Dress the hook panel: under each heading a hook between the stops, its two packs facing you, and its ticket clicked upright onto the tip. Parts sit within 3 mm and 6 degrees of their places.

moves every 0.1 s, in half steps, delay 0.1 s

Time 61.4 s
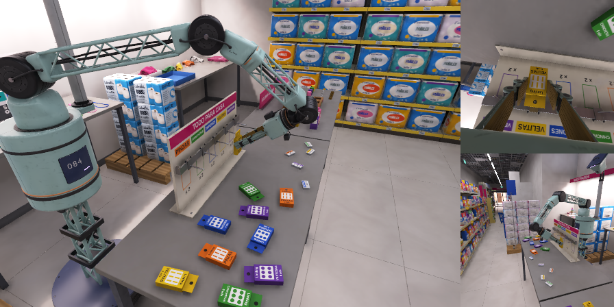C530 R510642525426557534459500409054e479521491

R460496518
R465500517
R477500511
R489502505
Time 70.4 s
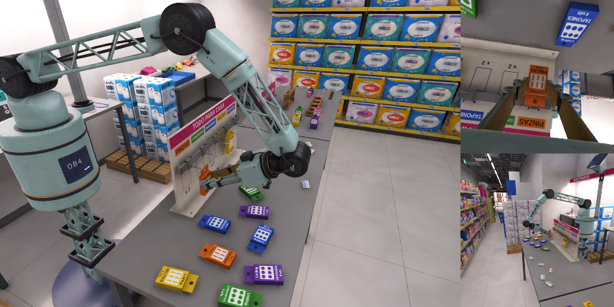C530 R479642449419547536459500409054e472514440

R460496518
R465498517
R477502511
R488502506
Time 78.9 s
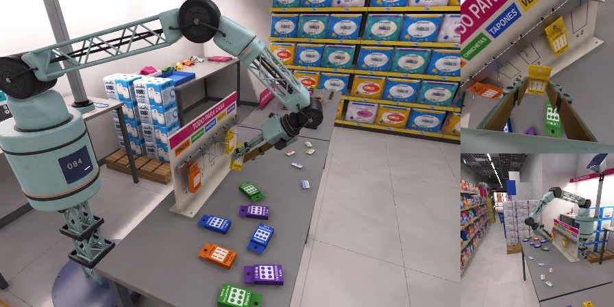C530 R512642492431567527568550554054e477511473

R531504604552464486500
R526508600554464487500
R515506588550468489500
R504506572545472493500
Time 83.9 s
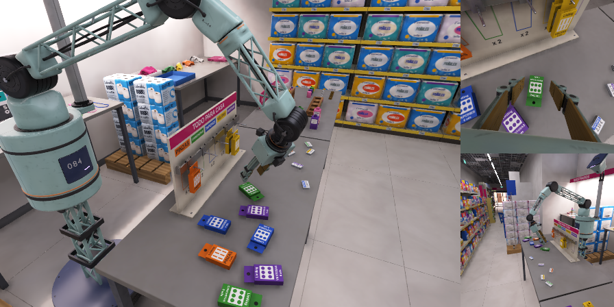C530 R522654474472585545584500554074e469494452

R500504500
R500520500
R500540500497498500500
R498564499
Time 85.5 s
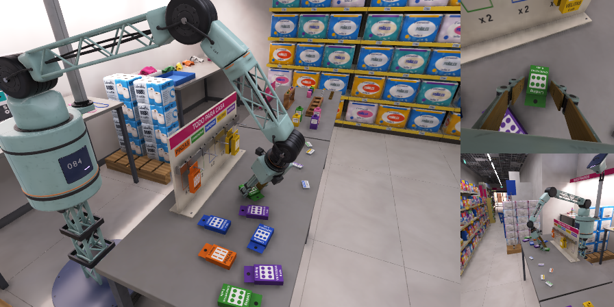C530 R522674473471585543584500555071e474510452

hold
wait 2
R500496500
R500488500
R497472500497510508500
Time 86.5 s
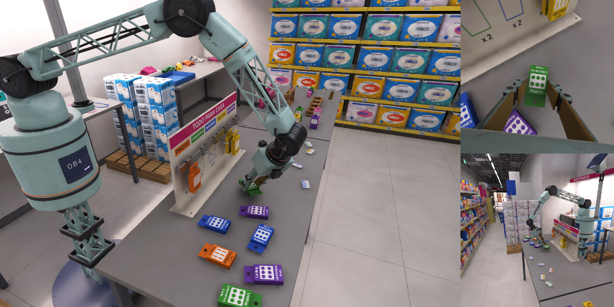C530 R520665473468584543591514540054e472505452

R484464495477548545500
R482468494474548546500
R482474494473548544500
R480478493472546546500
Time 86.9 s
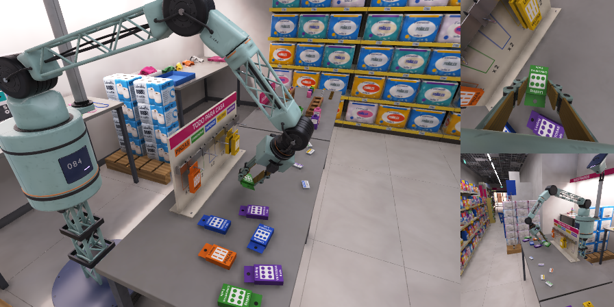C530 R517657472458580542589546501054e472505452

R481478496470546545500
R481478496468544544500
R479478495467542543500
R479480495466542544500
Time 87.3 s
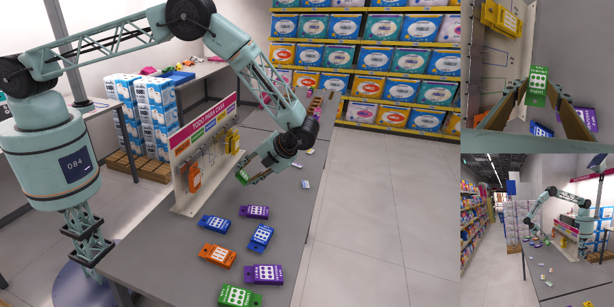C530 R513652471448574541564566461054e473508453

R478482496463542545500
R477482498461540543500
R476484500459538542500
R476486500459538542500
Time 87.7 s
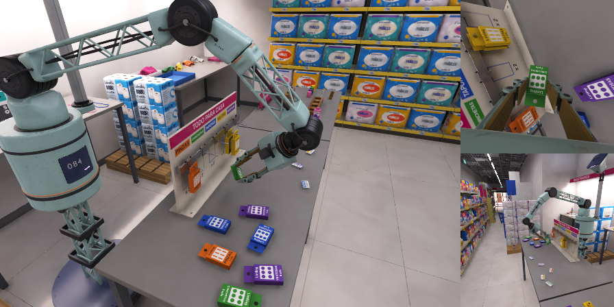C530 R508648470438568540525565428054e474511453

R474484498457536543500
R471484499455536542500
R469486502455534542500
R465488504456532540500
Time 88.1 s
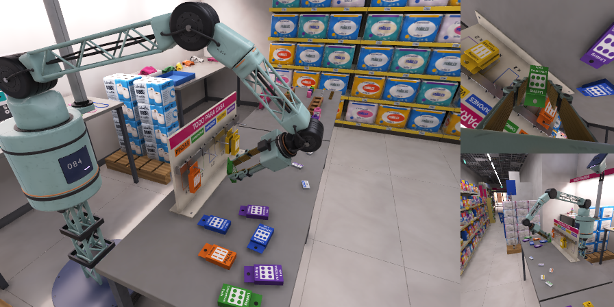C530 R503645470430561537486539409054e475514454

R464492509457528536500
R467494511467520528500
R476496510481510516500
R486500505491504509500
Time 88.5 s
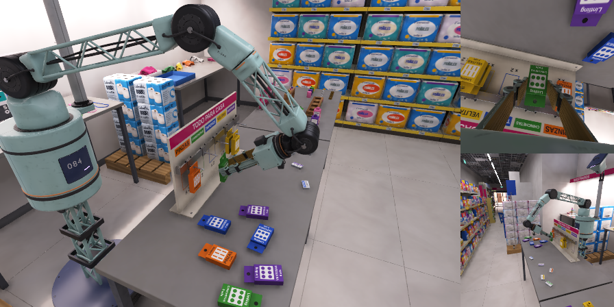C530 R495643471424554535461505408054e476516456

hold
hold
hold
hold
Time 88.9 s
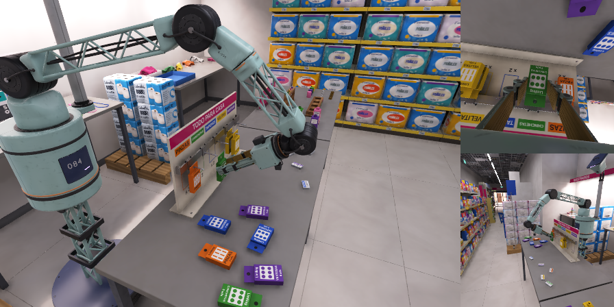C530 R494643472422552535459500409054e476516457

R493498503503500500500
R485494507
R477494511503500500500
R475496514
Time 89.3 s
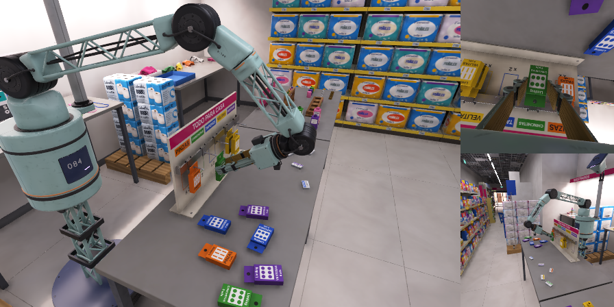C530 R492642473422552535459501409054e476514457

R467498515
R461498516
R461500516
R465500514
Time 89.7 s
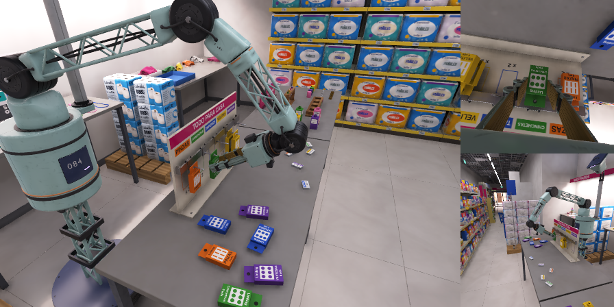C530 R485642476422552536459502409054e475509458

R476500510
R488500506
R496502502
hold
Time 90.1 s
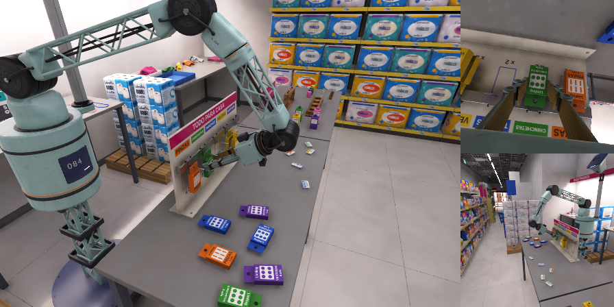C530 R480642478422552536459502409054e474505459

hold
hold
R501500498500500500519
hold
hold
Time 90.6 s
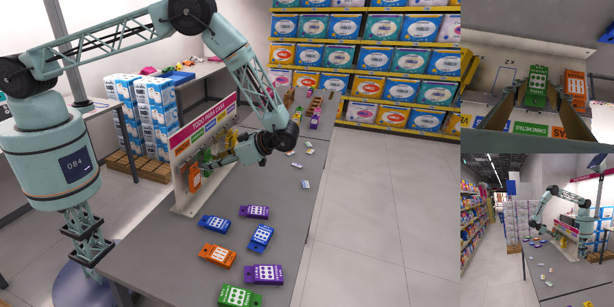C530 R480642478422552536459501409054e474505459

hold
hold
hold
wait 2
R507496497500500497500
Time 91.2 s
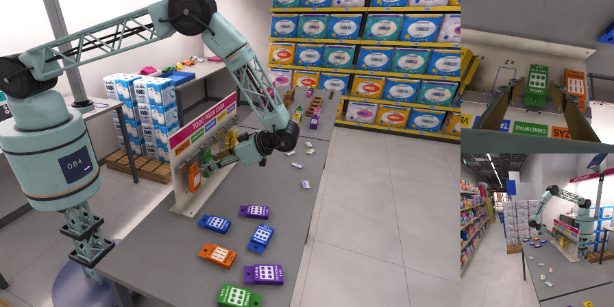C530 R480642478422552536459501409074e474505459

R517492487498502496500
R536484464485510497500
R551480440471520499500
R555480421462530502500
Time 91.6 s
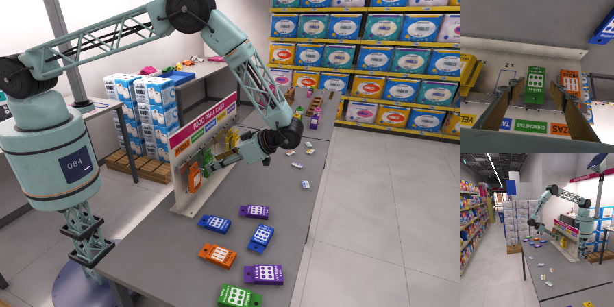C530 R487639471426557535453493412074e472502455

R550486410455536504500
R544494401453540508500
R540498401453540508500
R536500400453542508500
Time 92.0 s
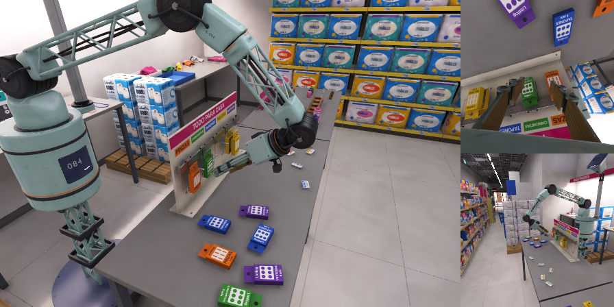C530 R495637454432564535434468432074e470502447

R533502400451542509500
R528504400453542510500
R526506400453544510500
R521506399454546509500
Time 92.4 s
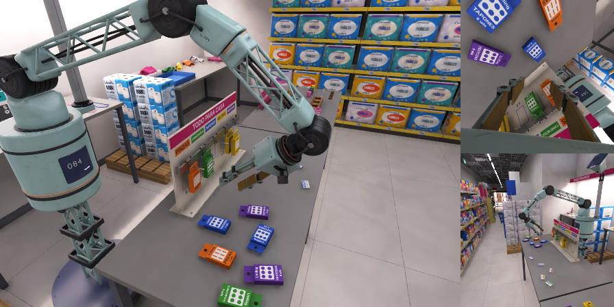C530 R503637430438571533422443475074e467505433

R518508400454546509500
R517510401454546509500
R514512402455546512500
R512512402455548512500
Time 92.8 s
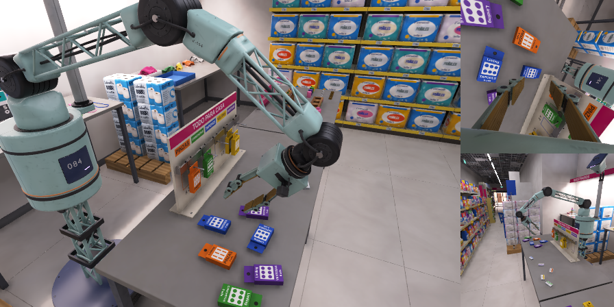C530 R506639412442576530425436516074e465507425

R510514404454548509500
R506514406454548509500
R504514406456550510500
R504518406456550510500
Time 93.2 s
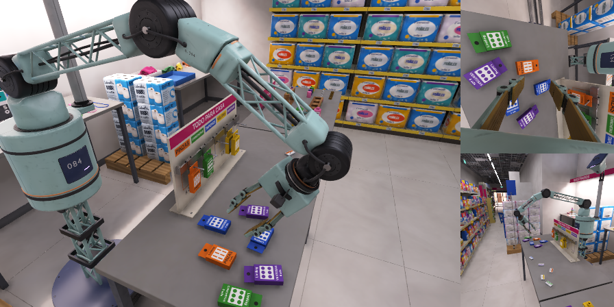C530 R508641392446580526444443560074e462512415

R500518408456550510500
R496518413456552510500
R498522414456552510500
R494524419456552510500
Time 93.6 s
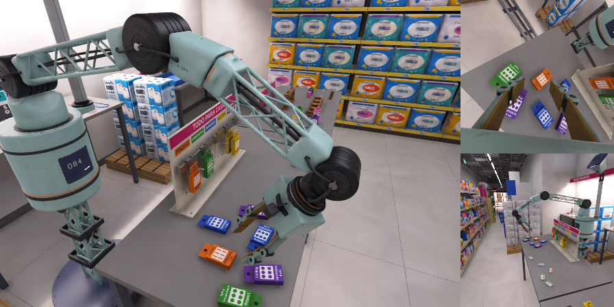C530 R508644373449583522478463590074e460519407

R492528425456552510500
R491532437459550509500
R492534453464542509500
R494528471474528506500
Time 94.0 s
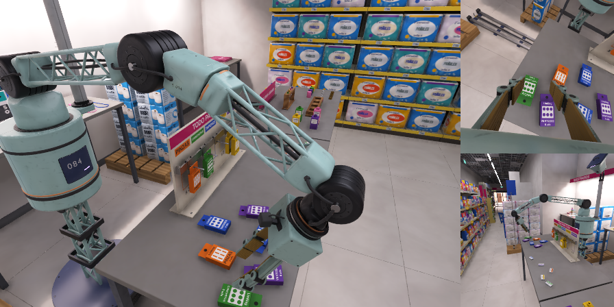C530 R506650358449584517516490598074e458528400

R498520489486512502500
R498512499493504500500
hold
hold
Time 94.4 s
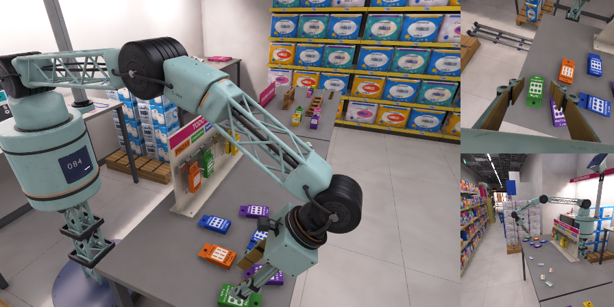C530 R506654356449585514526500597074e458531399

R502500501500498500500
hold
R500500500
R500502500
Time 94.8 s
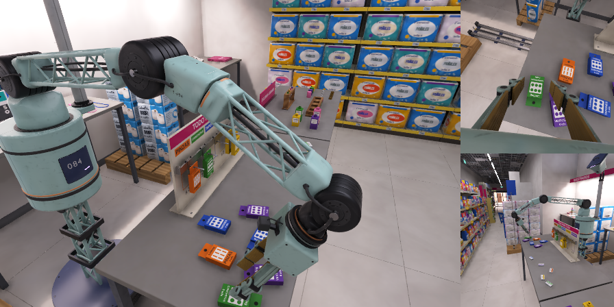C530 R506654356449585513525500597074e458531399

R501518498500502500500
R503540500
R501564498500504500500
R500576500
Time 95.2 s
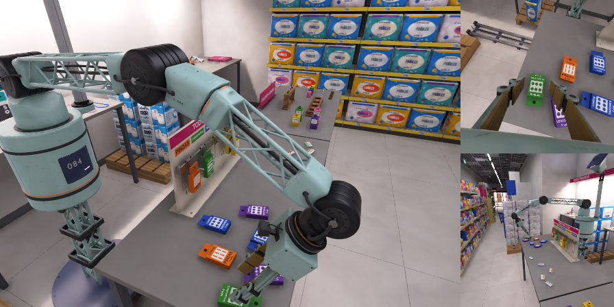C530 R506659355449585514526500596074e458535399

R500570500
R502554501
R500530500498500499500
R501518498
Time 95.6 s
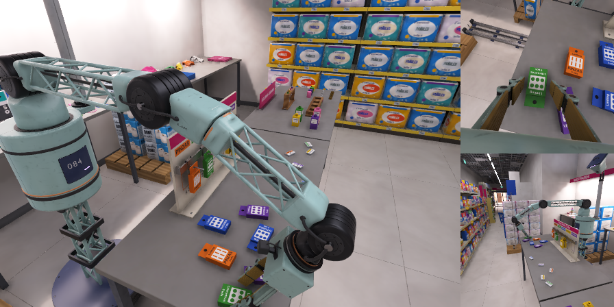C530 R506673356449585515528500596074e459549398

hold
hold
R500500500
hold
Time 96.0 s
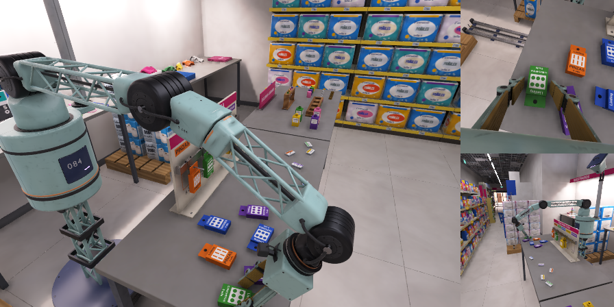C530 R506674355449585514528500596074e459550398

R500500500500500500479
hold
hold
hold
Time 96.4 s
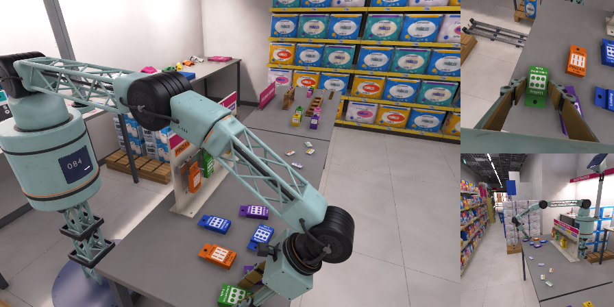C530 R506674356449585514528500596057e459550398

hold
R500492503
R500480507503496500500
R500462527516482499500
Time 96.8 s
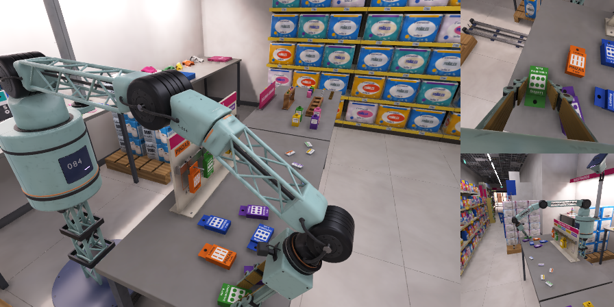C530 R506672356449585515527499596054e459547399

R501450550530464497500
R499452573539452494500
R498456585544448494500
R497464592547446497500
